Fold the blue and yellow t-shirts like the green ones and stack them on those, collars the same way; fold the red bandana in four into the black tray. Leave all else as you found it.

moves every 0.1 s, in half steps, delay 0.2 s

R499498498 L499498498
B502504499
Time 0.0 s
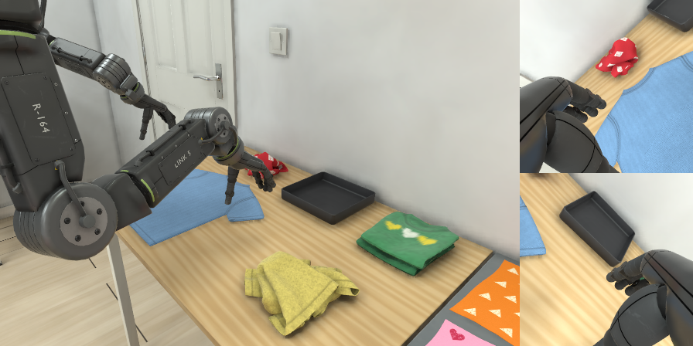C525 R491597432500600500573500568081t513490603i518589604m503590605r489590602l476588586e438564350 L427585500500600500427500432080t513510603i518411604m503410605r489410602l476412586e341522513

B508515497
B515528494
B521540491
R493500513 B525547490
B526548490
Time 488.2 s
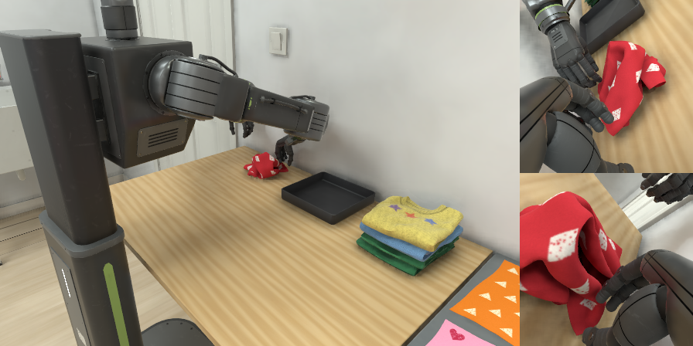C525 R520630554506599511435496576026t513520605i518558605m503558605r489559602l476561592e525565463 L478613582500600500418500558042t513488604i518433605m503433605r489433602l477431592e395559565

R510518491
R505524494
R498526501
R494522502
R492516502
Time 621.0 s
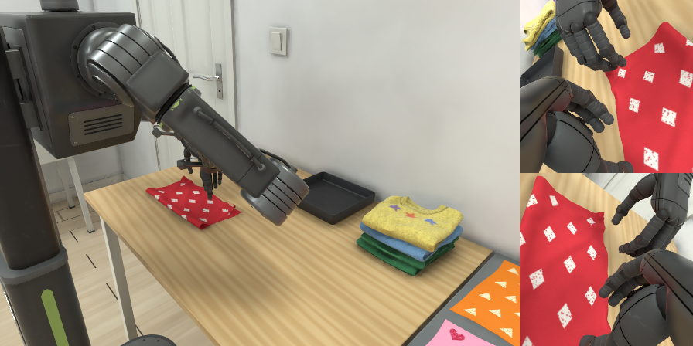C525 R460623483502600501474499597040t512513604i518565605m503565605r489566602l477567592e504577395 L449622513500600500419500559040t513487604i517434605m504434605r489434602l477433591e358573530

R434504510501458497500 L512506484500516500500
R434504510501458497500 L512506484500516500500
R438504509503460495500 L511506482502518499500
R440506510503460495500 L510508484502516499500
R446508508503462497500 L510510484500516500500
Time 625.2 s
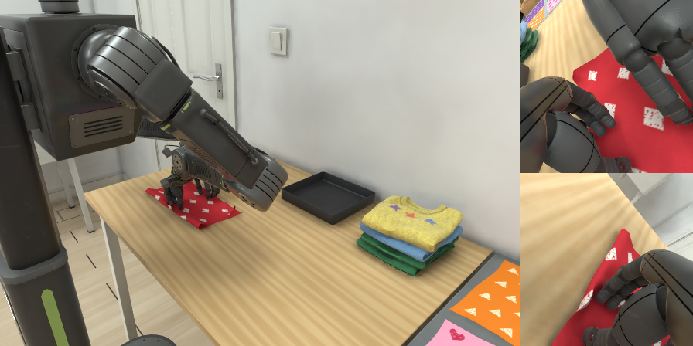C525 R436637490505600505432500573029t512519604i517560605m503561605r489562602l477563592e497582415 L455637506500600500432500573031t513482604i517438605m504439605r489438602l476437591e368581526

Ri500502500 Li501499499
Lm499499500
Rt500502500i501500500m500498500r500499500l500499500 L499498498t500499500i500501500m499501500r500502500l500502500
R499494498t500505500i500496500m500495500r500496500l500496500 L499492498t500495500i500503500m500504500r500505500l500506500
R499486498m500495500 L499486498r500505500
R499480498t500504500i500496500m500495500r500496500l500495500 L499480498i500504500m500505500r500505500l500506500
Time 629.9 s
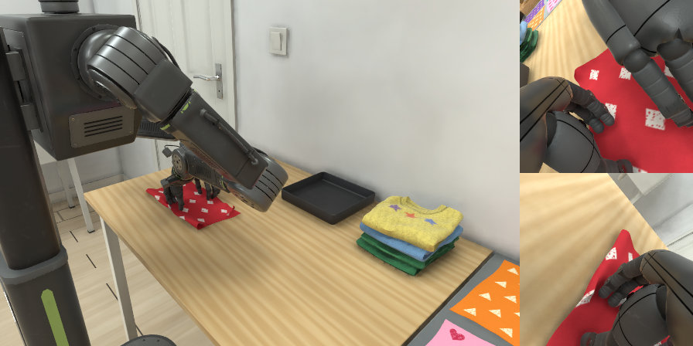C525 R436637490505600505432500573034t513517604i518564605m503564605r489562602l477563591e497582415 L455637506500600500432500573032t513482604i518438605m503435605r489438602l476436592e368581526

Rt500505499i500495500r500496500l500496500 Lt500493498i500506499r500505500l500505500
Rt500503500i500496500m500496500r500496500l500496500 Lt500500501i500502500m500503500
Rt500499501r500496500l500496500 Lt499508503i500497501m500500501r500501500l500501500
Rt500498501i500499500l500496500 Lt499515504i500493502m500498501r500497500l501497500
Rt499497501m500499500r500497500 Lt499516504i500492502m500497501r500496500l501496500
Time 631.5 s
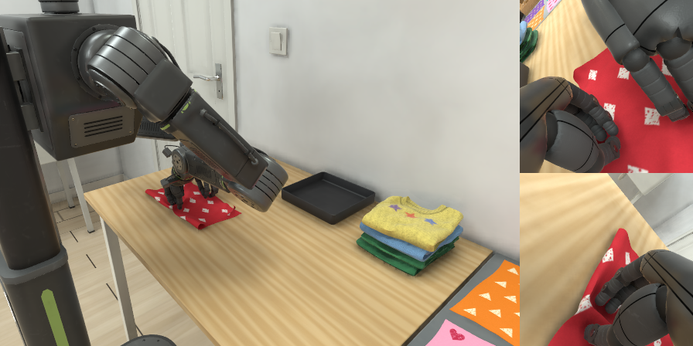C525 R436637490505600505432500573020t513523605i518555605m503556606r489556602l477558591e497582415 L455637506500600500432500573003t514463600i518449603m503445604r489447602l477445592e368581526

Rt502520493i500490497m500495498 Lm500498502
Rt502520492i500490497m500494498l500498500 Lt499514506i501498502m500500502r500501500l500501500
Ri499492498r500499500 Lt500499500i500500501m501500500r500504500l500504500
Rr500498500l500499500 Lt501486496i500505498m500502499
Rt501510496i499492497m500497499r500497500l500498500 Lt502481493i499508497m500504498r500504500l500504500
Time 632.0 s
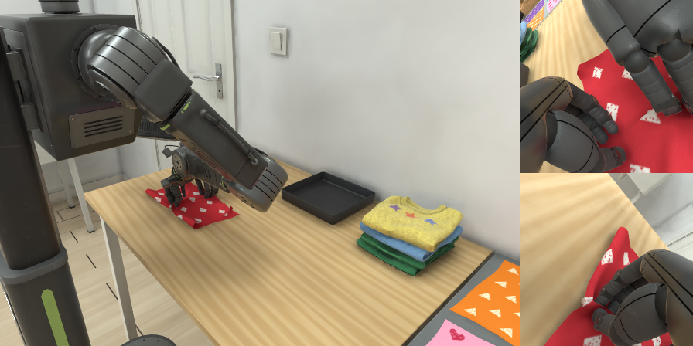C525 R436637490505600505432500573000t514538601i518549604m503550604r489550602l477551591e497582415 L455637506500600500432500573012t513473604i518447605m503448605r489447602l477445592e368581526

Ri500491497m500496499r500497500l500497500 Lt502481492i500510496m500505498
Rt501509496 Lt502484493i500509497m500505499
Rt502514493i500488496m501495499 Lm500504499
Rt502516492m501495498r500499500l500499500 Lt502485492i499510496r500501500l500501500
Ri499487495r500499500 Lt502485492i499512496m500504498r500502500l500502500
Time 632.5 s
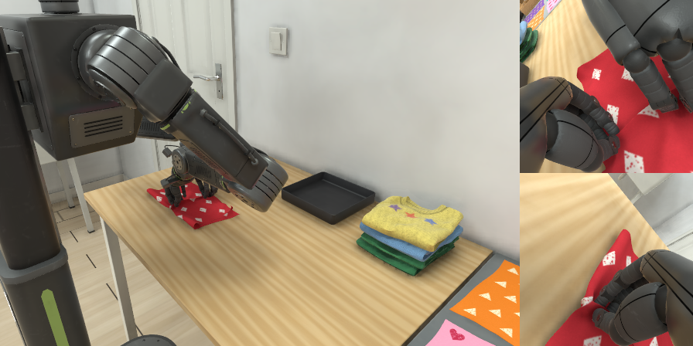C525 R436637490505600505432500573000t513538601i517549605m503549604r489547602l477548591e497582415 L455637506500600500432500573000t514461601i518450604m503451604r489452602l477450592e368581526

Rt502517492m500495498l500499500 Lt502485492
Rr500499500
Ri500486495m500494498r500499500l500499500 Lm501504499r500501500l500501500
Rt502517491 Lt502485492i498513495
Rr500499500l500499500
Rt502518491r500498500 Lt503484491r500501500l500501500
hold
Ri499486494l500499500 Lt503484492m500504498
Ri499485494m500493497
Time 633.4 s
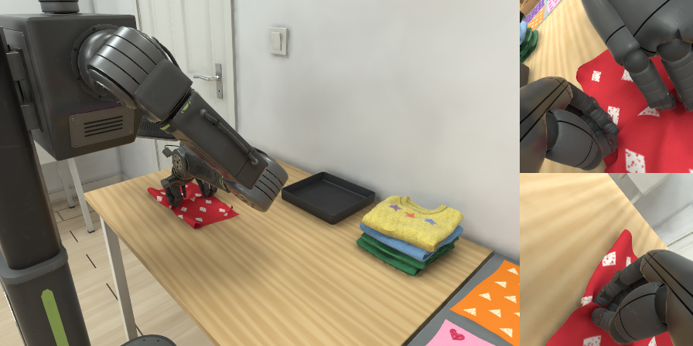C525 R436637490505600505432500573000t514538602i518549605m504548605r489544602l477546591e497582415 L455637506500600500432500573000t512459601i517450605m504453604r489454602l477453592e368581526

hold
Li500514495
Rt502519490
R499500498 Lm501505498
R499496498 L499496498t503484491r500501500l500501500
R499492498 L499490498
R499484498 L499484498t503483491m500505498
R499476498 L499476498
R499470498 L499470498
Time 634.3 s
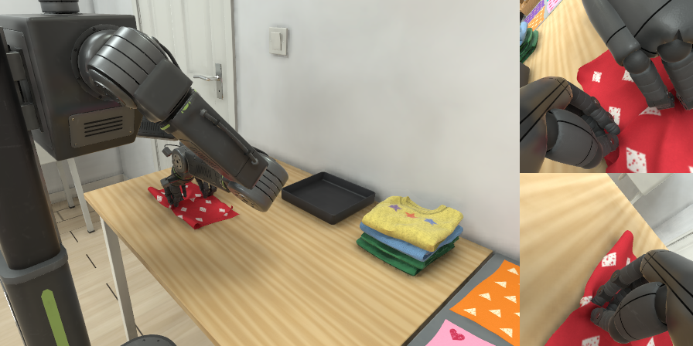C525 R436636490505600505432500573000t515538602i520549605m504548605r489543602l476545591e497582415 L455636506500600500432500573000t513459601i518450605m504453604r489456602l477454592e368581526

R499468498 L499468498
R499468498 L499468498
R501472497 L499472498
R499478498 L501478497
R499484498 L501484497
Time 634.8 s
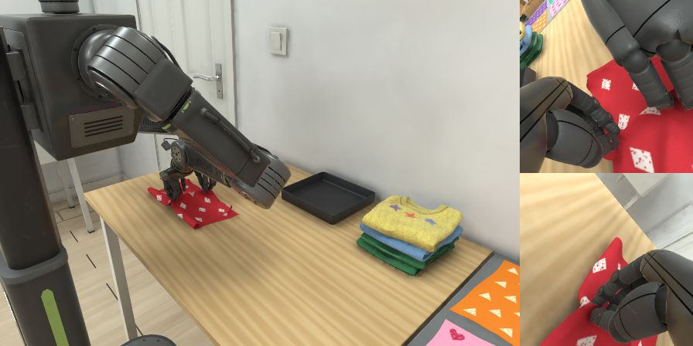C525 R436631490505600505432500573000t515538602i520549605m503548605r489543602l476545591e498581415 L455631506500600500432500573000t513459602i518450605m503453604r489456602l477454592e368579527

hold
L499494498
hold
hold
hold
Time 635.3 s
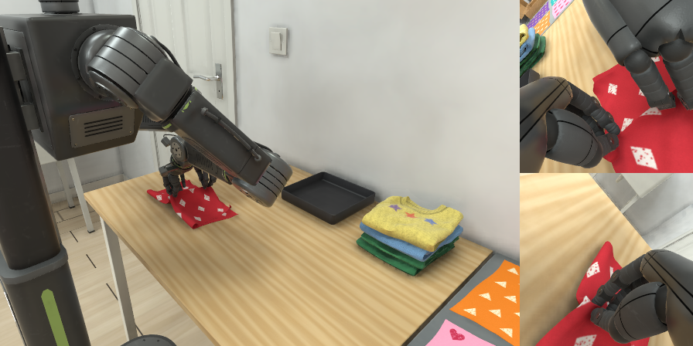C525 R436628490505600505432500573000t515538602i520549605m503548605r489543602l476545591e499580415 L455628506500600500432500573000t513459602i518450605m503453604r489456602l477454592e368578528

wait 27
R499502498 L499502498
R499506498 L499506498
R499514498 L499514498
R499520498 L499520498
R499526498 L499524498
R499528498 L499528498
R499528498 L499528498
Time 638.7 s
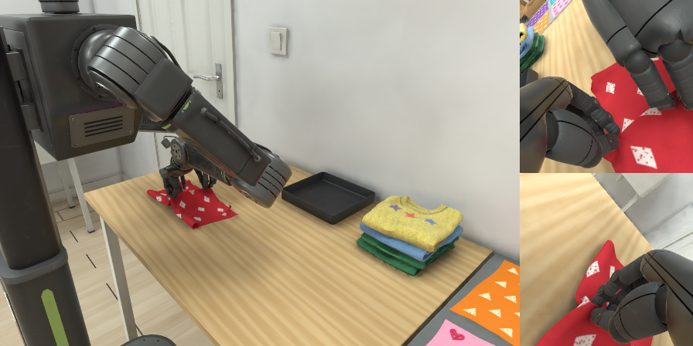C525 R436630490505600505432500573000t515538602i520549605m503548605r489543602l476545591e499581415 L455630506500600500432500573000t513459602i518450605m503453604r489456602l477454592e368579528

R499526498r500499500l500499500 L499526498
R501522497 L499522498
R499516498t503518491 L499516498
Rt501509495i497493497m500499499r500504500l500504501 Lt502492495i499509496m500500499r500496501l500496500
Rt500492501i498504499m500507500r500513501l499511501 Lt500509501i499498499m500492500r500492500l499490500
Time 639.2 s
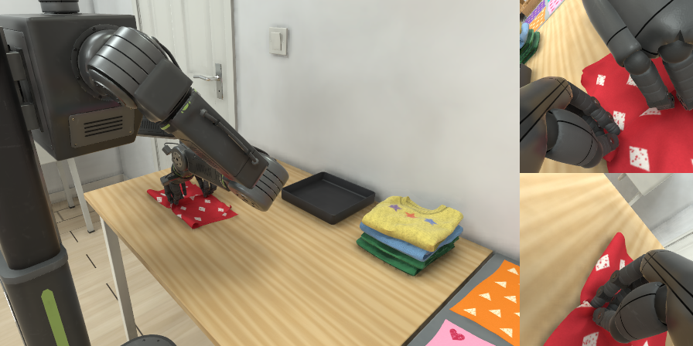C525 R436635490505600505432500573000t513539602i520547605m503547604r489543602l476545591e497582415 L455635506500600500432500573000t513459602i518450605m503453604r489456602l477454592e368580526

Rt500480503i498512501m500513501r500517501l500517500 Lt500521503i499491500m500487501r500488500l500486500
R499500498t501478503i499514500m500513501r500511500 Lt500524504i500489501m500486502
Rm500508501r500508499 Lt500518502m500492501r500491500l500492500
Rt500493500l501504500 Lt500508500r500494500l501495500
Ri500501500 Lt500502500i500499500
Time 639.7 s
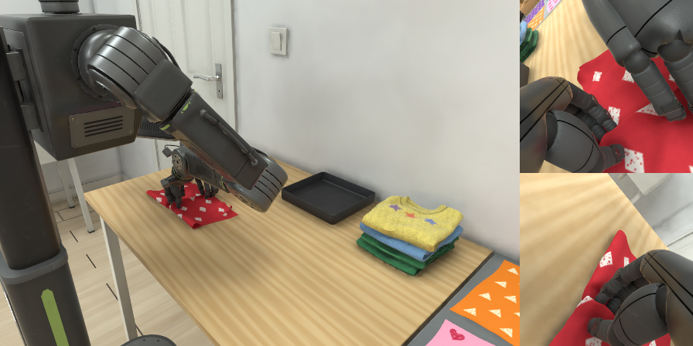C525 R436637490505600505432500573013t513529604i518554605m503556605r489556603l476557592e497583414 L455637506500600500432500573013t513470603i517446605m503444605r489447602l476444592e368581526

Lr500498500
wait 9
Rt500497500i500503500m500503500r500503500l500503500 Lt500502500i500498500m500498500r500497500l500498500
Li500497500m500497500l500497500
hold
hold
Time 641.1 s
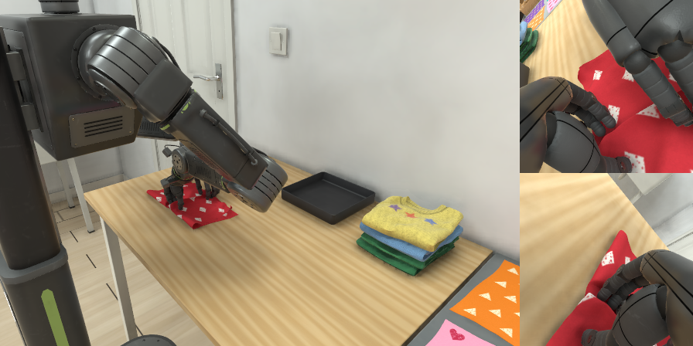C525 R436637490505600505432500573030t513518604i518561605m503561605r489561602l477563592e497583414 L455637506500600500432500573031t513482605i518439606m503439605r489439602l477437592e368581526

Rt500497500i500502500m500502499r500503500l500503500 Lt500502500i500499500m500498500r500498500l500499500
Ri500503500m500503499 Lt500504500i500497500m500497500r500497500l500497500
Rm500502500
hold
Rt500497500i500503500m500503500r500503500l500502500 Lt500502500i500498500m500498500r500498500l500498500
Rt500497500m500503500r500503500l500503500 Lt500503500i500497500m500497500r500497500l500497500
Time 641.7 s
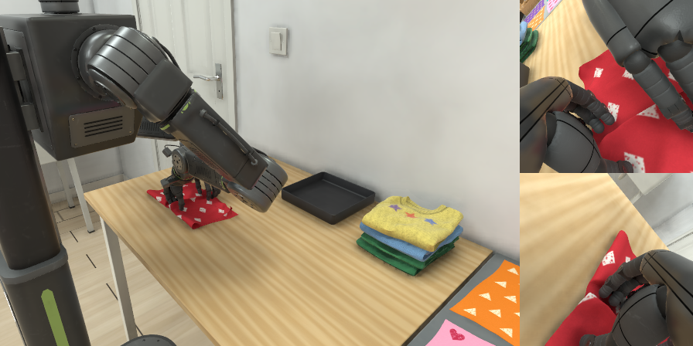C525 R436637490505600505432500573040t513513604i518566605m503566605r489566602l477568592e497583414 L455637506500600500432500573040t513487605i518434606m503434605r489434602l477432592e368581526

Rt500497500
hold
Rt500498500i500502500m500502500r500502500l500502500 Lt500502500i500498500m500498500r500498500l500499500
Rt500497500i500504500m500503500r500504500l500503500 Lt500503500i500497500m500497500r500496500l500497500
Rt500497500 Lt500503500r500497500
hold
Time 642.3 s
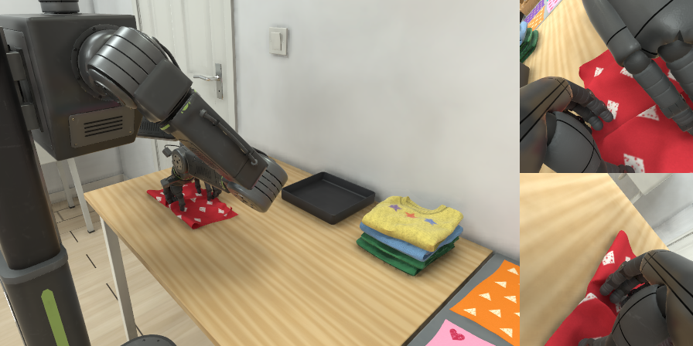C525 R436637490505600505432500573047t513509604i518569605m503570605r489570602l477572592e497583414 L455637506500600500432500573047t513491605i518430606m503431605r489430602l477428592e368581526

Rt500498500m500502500l500501500 Lt500503500i500498500m500497500r500498500l500499500
Rt500496500i500503500m500503500r500503500l500502499 Lt500504500i500497500m500496500r500497500l500498499
Rt500497500m500503500 Lm500497500
hold
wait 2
Rt500498500i500502500m500502500r500502500l500505499 Lt500503500i500497500m500497500r500497500l499494498
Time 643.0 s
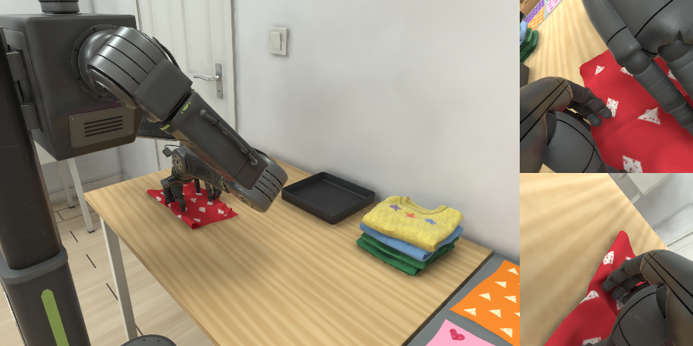C525 R436637490505600505432500573057t512504604i518574605m503574605r489575602l477574592e497583414 L455637506500600500432500573058t512496605i518426606m503425605r489425602l477426592e368581526

Rt500497500i500503500m500503500r500503500l500506498
Rt500497500
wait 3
Rt500498500i500502500m500502500r500501500l500501500 Lt500503500i500497500m500497500r500497500l500498499
Rt500497500i500503500m500503500r500503500l500502499
hold
hold
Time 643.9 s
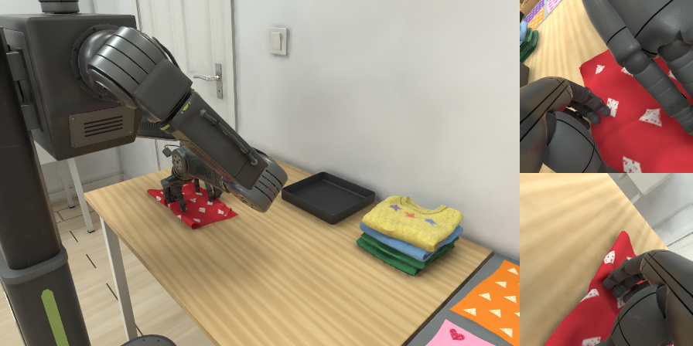C525 R436637490505600505432500573065t512500604i518578605m503578605r489579602l477579590e497583414 L455637506500600500432500573066t512501605i518421606m503421605r489421602l477420590e368581526

Rl499502499
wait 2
R499488498 L499488498
R499476498 L499476498
R503468495 L496468501
R507468489t500503500i500497500m500497500r501497500l499500500 L491468505t500498500i500502500m500503500r500503500l500501500
R516472478t500508501i500495501m500498500r501493500l500497501 L481472512i500501500m500501500
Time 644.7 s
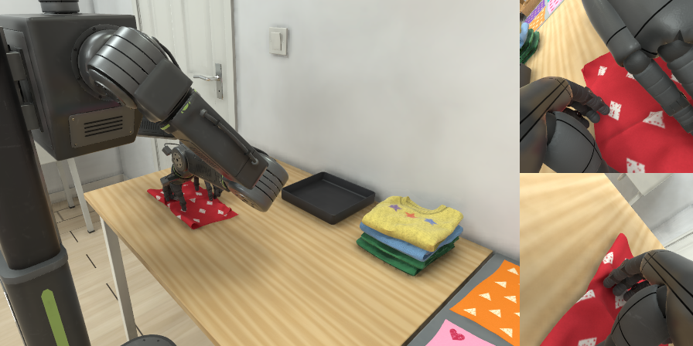C525 R436635490505600505432500573069t512498604i518580605m503580605r489581602l477579590e497582414 L455635506500600500432500573069t512502605i518420606m503420605r489419602l477420590e368580526

R526478469t500503500i500497500m500498500r500498500 L470478520t500490501i499504500m500503500r500506500l500503501
R534484460t500502500r500495500l500498501 L460482527t500497500m500504500r500503500
R538488455t500507500i500496500m500497500r500496500l499499500 L453488531t500497499i500504499m500505500r500505500l499503500
R542490452t500501500i500498500r500498500 L449490532t500500499i500504500m500505500r500504500l499502500
R542492452t500504500i500495500m500495500r500495500l500497500 L446492529t500498499i500504500m500505500r500505500l499503500
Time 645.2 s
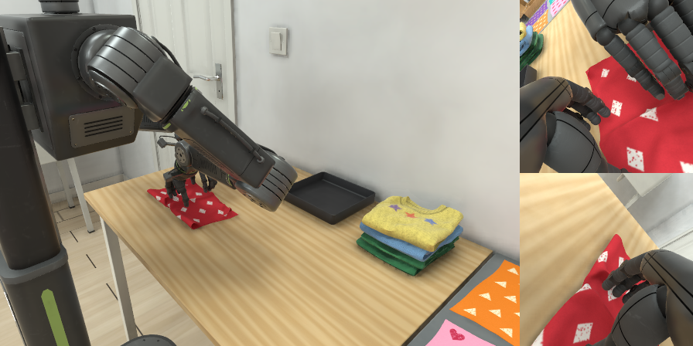C525 R439630486505600505432500573062t512503605i518576605m503578605r490577602l478574592e501580411 L451630509500600500432500573060t512496605i517423606m503423605r489424602l478425592e364577529

R540494454498504501500t500503500i500495500m500495500r500495500l500497500 L441494525500496500500t500495500i500506500m500505500r500505500l500501499
R536496460497510503500m500495500l500496500 L437494520500490500500t500494500m500505500r500505500l500499499
R532496463495514504500t500504500i500495500m500495500r500495500l500497500e520482456 L435496512500486500500t500494500i500505500m500505500r500504500l499498498
R531498465495516506500t500504500i500495500m500495500r500495500l500496500 L431498507501484502500t500495500i500505500m500505500r500505500l499495499
R532498467495516506500t500504500i500495500m500495500r500495500l500496500 L430500505501484502500t500495500i500505500m500505500l499493498
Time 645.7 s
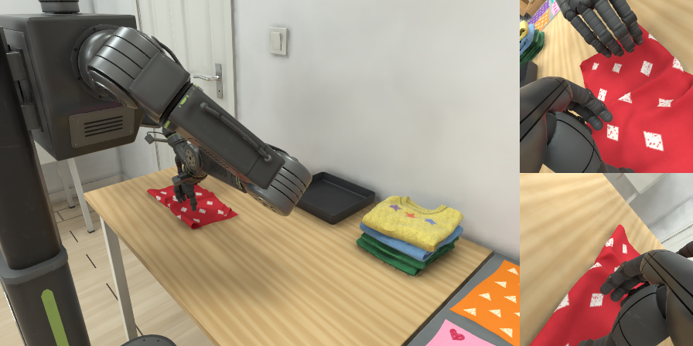C525 R448629476504600504434500575049t512509605i518570605m503571605r490569602l477569592e506576400 L439629515500600500430500571048t513491604i518431605m503431605r489432602l478432593e354571530

R532500467495516506500t500504500i500495500m500495500r500495500 L430500503500484500500t500495500i500505500m500505500r500505500
R532500467495516506500t500504500i500495500m500495500r500496500l500497500 L430498503500486500500t500496500i500505500m500504500
R528500468497514503500t500504500m500495500l500497500 L434498502500486500500t500496500i500503500
R521500475497510503500t500504500 L450498501t500496500i500502500
Rt501507499i500496499 L472498498500494500500t501487498i500506499m500503499l500499500
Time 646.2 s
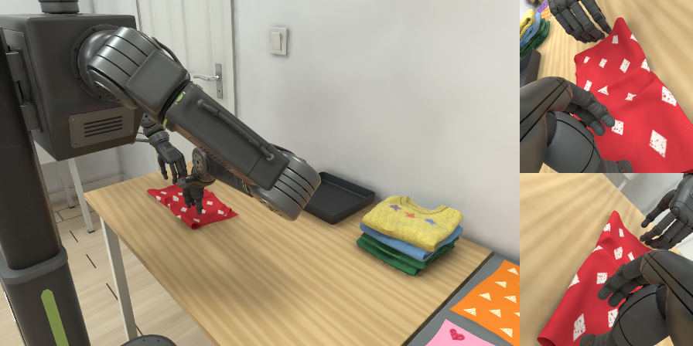C525 R454629470501600501443500582036t512514605i518562605m503564605r490562602l477564592e509573391 L426629516500600500423500563034t513485604i517439605m503438605r489438602l477426592e340562530

Rt500502500i500499500 Lt500499500i500501500m500501500l500503500
R501500497500502500500 Li500499500l499509500
Ri500502500 L497500499m500499501
Ri500501500
Ll500503499
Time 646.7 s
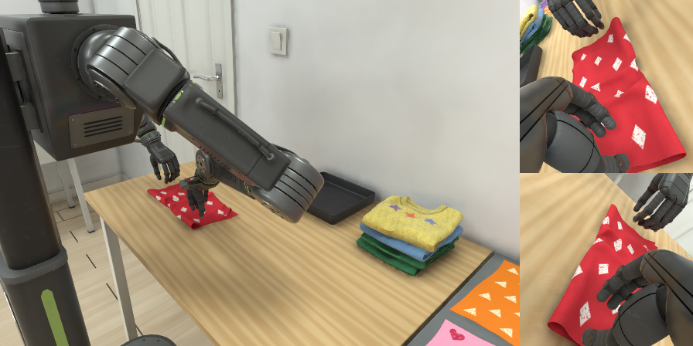C525 R456629468500600500446500584029t513518605i518560605m503561605r490561602l477563592e510572387 L421629517500600500420500561027t513480604i517440605m503440605r489438602l477432592e336557530

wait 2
R505506511500496500500 L513506500500504500500
R509512522500492500500 L525512501500508500500
R512518532500488500500 L534518502500510500500
R513520536500488500500 L539520503500512500500
R514520538500488500500 L539522503500512500500
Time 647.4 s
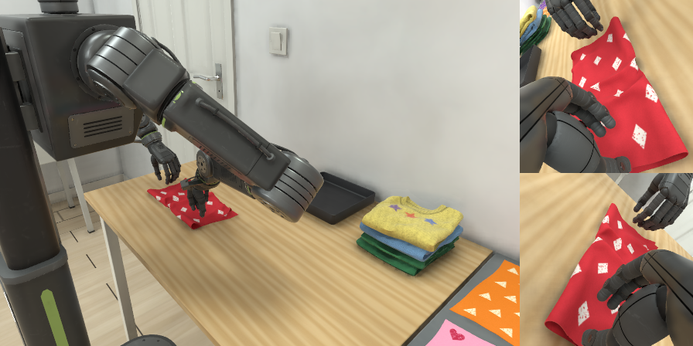C525 R456630469500600500445500583030t513518605i518561605m503561605r490561602l477563592e510572389 L422630517500600500421500562030t512482604i517439605m503439605r489438602l476437591e337558530

R513520534502488499500 L538520501502512499500
R510518524 L527518500
R504516513 L516514499
R503514503500498500500 L506512498500502500500
R500512500 L501510497
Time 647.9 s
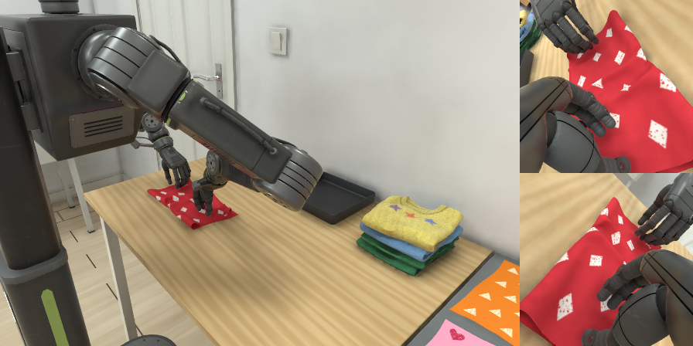C525 R459634476500600500438500578030t513518605i518561605m503561605r490561602l477563592e510571396 L429634518500600500426500568030t513482604i517439605m503439605r489438602l476437591e344567529

R499510498 L499510498
R499510498 L499510498
R503506497 L498508501
R506504494 L496504501
R510502493 L494502502
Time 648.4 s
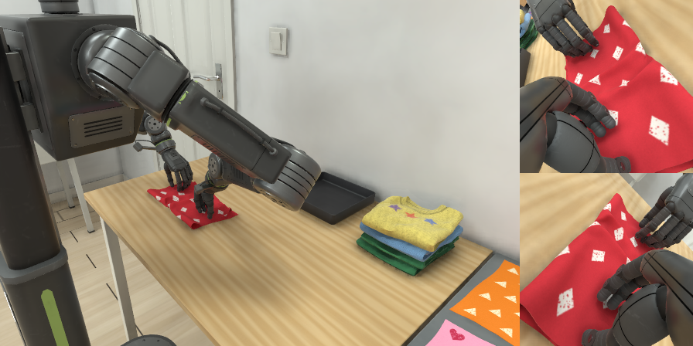C525 R459636477500600500437500578030t513518605i518561605m503561605r490561602l477563592e510572397 L430636518500600500427500568030t513482604i517439605m503439605r489438602l476437591e346568529

R512500492 L492500502
R512500492 L492500502
R512500490 L493500504
R512500490 L495500504
R512500490t500498500 L495500504
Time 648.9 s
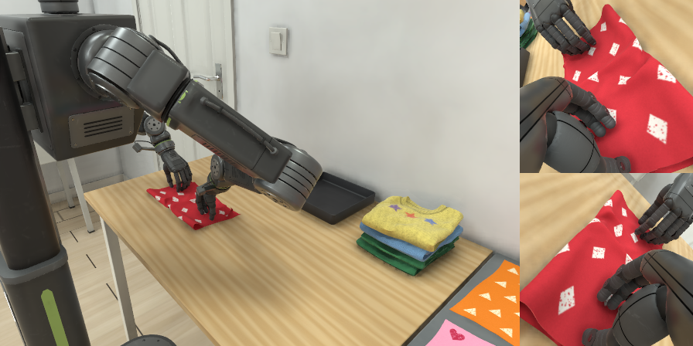C525 R461637476500600500437500578029t513519605i518561605m503561605r490561602l477563592e510571396 L429637518500600500427500568030t513482604i517439605m503439605r489438602l476437591e345568529

R512500492 L493500504
R512500492 L493500504m500500499
R512500492 L493500504
R512500490
Rt500497500 L496500501t500502501
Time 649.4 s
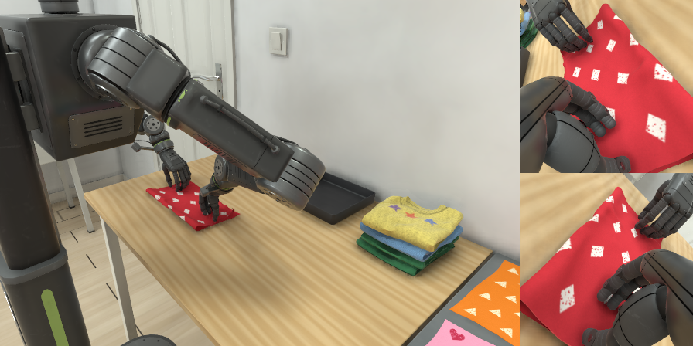C525 R464637474500600500437500578029t513519604i518561605m503561605r490561602l477563592e511570394 L428637519500600500427500568030t513482604i517439605m503439605r489438602l476437591e344567529

R505500494 Lm500500501
hold
L497500499
Rt499499500 Lt500504500
hold
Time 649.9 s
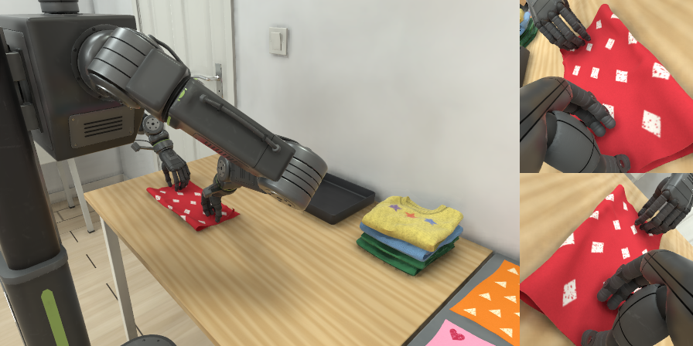C525 R465637473500600500437500578031t513517604i518561605m503561605r490561602l477563592e512569393 L428637520500600500427500568028t513480605i517439605m503439606r489438602l476437591e344567529

R499498498 L499498498t500505500
R499488498 L499488498
R497476499 L499476498
R494468502t500501500r500498500l500499500 L505468496t500500501
R489468504t501504500i500498500m500499500r500496500l500496500 L510468493t500499500i500498500m500498500r500499500l500498500
R480474508t501503500i500499500m501500500r500497500l500497500 L519474488500502500500t500499500
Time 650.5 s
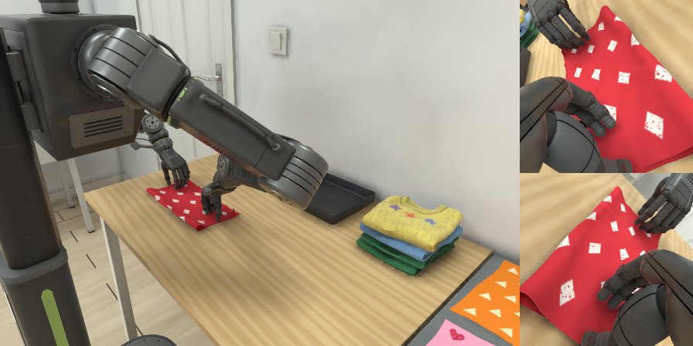C525 R465635473500600500437500578032t512517604i518561605m503561605r490561602l477563592e512569393 L427635520500600500427500568033t513485605i517439605m503439606r489438602l476437591e344566529

R469482514502498499500t500499500i500502500m500502500r500503500l500502500 L528480483500504500500t500501499i500497500m500497499r500498500l500497500
R456488520t500495500i500505500m500504500r500506500l500506500 L539488477499506498500t500502500m500498500r500497500
R446492523502498499500t500496500i500503500m500502500 L546492473499506498500i500498500m500498500
R443496524502498499500t500495500i500504500m500504500r500505500l500506500 L550494472499506498500t500503500i500497500m500497500r500497500l500497500
R441496525504498499500t500497500m500502500l500503500 L551496469499506498500
